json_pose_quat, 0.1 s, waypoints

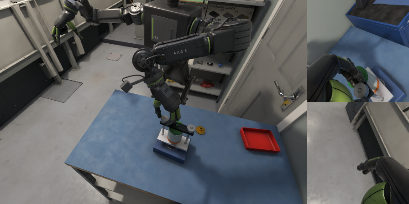R 438 -377 271, -1 0 -100, 92 -39 -1, 96, tips 15 -12 123, 24 105 124, 6 106 125, -10 40 66, -21 39 60. L 534 283 201, 0 1 -100, -3 -100 -1, 25, tips 16 -26 124, 24 -66 125, 5 -66 125, -10 -43 56, -22 -42 51. Base. Camera 829 422 639, -57 -37 -74, -57 82 2
{"right": {"position": [0.438, -0.377, 0.271], "rotation": [0.004, -0.833, -0.553, 0.002], "gripper": 0.096, "thumb": [0.015, -0.012, 0.123], "index": [0.024, 0.105, 0.124], "middle": [0.006, 0.106, 0.125], "ring": [-0.010, 0.040, 0.066], "little": [-0.021, 0.039, 0.060]}, "left": {"position": [0.534, 0.283, 0.201], "rotation": [0.003, -1.000, 0.015, 0.001], "gripper": 0.025, "thumb": [0.016, -0.026, 0.124], "index": [0.024, -0.066, 0.125], "middle": [0.005, -0.066, 0.125], "ring": [-0.010, -0.043, 0.056], "little": [-0.022, -0.042, 0.051]}, "base": [0.000, 0.000, 0.000]}

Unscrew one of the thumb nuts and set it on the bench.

{"right": {"position": [0.439, -0.376, 0.270], "rotation": [0.003, -0.833, -0.553, 0.003], "index": [0.023, 0.106, 0.124]}, "left": {"position": [0.534, 0.284, 0.200], "rotation": [0.003, -0.989, 0.145, 0.001], "gripper": 0.030, "thumb": [0.015, -0.023, 0.124], "index": [0.024, -0.070, 0.125], "middle": [0.006, -0.070, 0.125]}, "base": [0.000, -0.001, -0.001]}
